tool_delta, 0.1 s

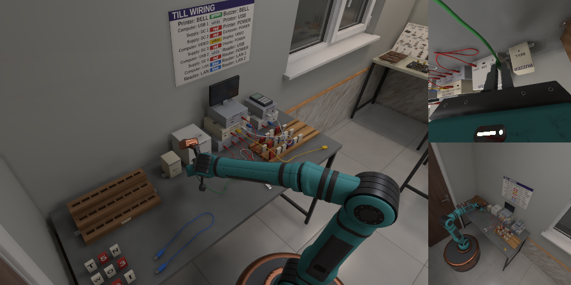R -85 892 869, -26 74 62, -92 1 -40, 9. Camera 1807, 0 64 77, 100 0 0

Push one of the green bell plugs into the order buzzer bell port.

R515544566482501483491
